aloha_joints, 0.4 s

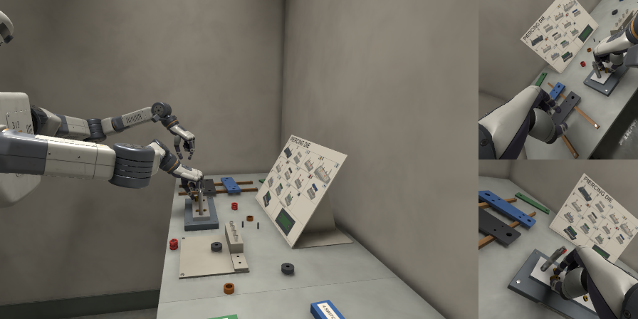R joints 77 -5 -93 76 32 -83 96, 599 145 837, 15 6 -99, 98 -15 14, 1, tips 15 35 124, 16 58 125, 7 44 68, -10 41 60, -22 40 54. L joints 58 63 -44 94 81 -70 -6, 593 359 943, 0 0 -100, -88 47 0, 11, tips 15 -28 124, 15 -66 125, 6 -43 74, -10 -40 66, -21 -39 59. Torso joints 621. Base. Camera 431 -903 1209, 30 93 -22, 95 -31 0
[1.020, 1.106, -0.774, 1.634, 1.405, -1.230, -0.097, 0.12, 0.015, -0.028, 0.124, 0.015, -0.066, 0.125, 0.006, -0.043, 0.074, -0.010, -0.040, 0.066, -0.021, -0.039, 0.059, 1.341, -0.079, -1.619, 1.327, 0.558, -1.448, 1.681, 0.01, 0.015, 0.035, 0.124, 0.016, 0.058, 0.125, 0.007, 0.044, 0.068, -0.010, 0.041, 0.060, -0.022, 0.040, 0.054, 0.621, 0.000, 0.000, 0.000]

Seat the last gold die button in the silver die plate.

[1.021, 1.106, -0.773, 1.634, 1.405, -1.232, -0.097, 0.12, 0.015, -0.028, 0.124, 0.015, -0.065, 0.125, 0.006, -0.043, 0.074, -0.010, -0.040, 0.066, -0.021, -0.039, 0.059, 1.277, -0.021, -1.605, 1.440, 0.389, -1.446, 1.773, 0.00, 0.016, 0.038, 0.123, 0.016, 0.055, 0.124, 0.007, 0.044, 0.068, -0.010, 0.041, 0.060, -0.021, 0.040, 0.054, 0.621, 0.000, 0.000, 0.000]
